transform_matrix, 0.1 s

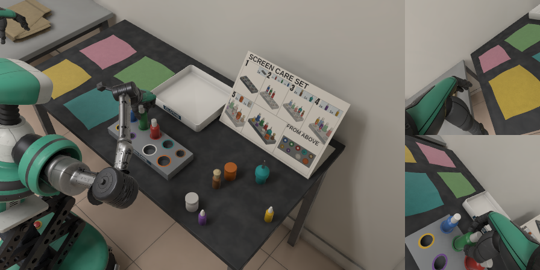R 488 -263 113, -2 0 -100, 97 24 -2, 27, tips 16 26 124, 24 67 125, 6 68 125, -10 43 56, -22 42 51. L 469 382 215, 0 0 -100, -100 0 0, 96, tips 15 12 123, 21 -106 124, 4 -106 125, -13 -107 122, -28 -104 102. Base. Camera -216 -1005 1124, 55 37 -75, 56 -83 1
right matrix: -0.241 0.970 -0.016 0.488 0.970 0.241 -0.003 -0.263 0.001 -0.017 -1.000 0.113; gripper: 0.027; thumb: 0.016 0.026 0.124; index: 0.024 0.067 0.125; middle: 0.006 0.068 0.125; ring: -0.010 0.043 0.056; little: -0.022 0.042 0.051
left matrix: 0.000 -1.000 0.003 0.469 -1.000 0.000 0.000 0.382 0.000 -0.003 -1.000 0.215; gripper: 0.096; thumb: 0.015 0.012 0.123; index: 0.021 -0.106 0.124; middle: 0.004 -0.106 0.125; ring: -0.013 -0.107 0.122; little: -0.028 -0.104 0.102
base: 0.000 0.000 0.000

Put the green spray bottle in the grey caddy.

right matrix: -0.241 0.970 -0.016 0.489 0.970 0.241 -0.004 -0.263 0.000 -0.017 -1.000 0.112; gripper: 0.012; thumb: 0.016 0.041 0.120; index: 0.023 0.060 0.123; middle: 0.006 0.061 0.122; ring: -0.010 0.042 0.056
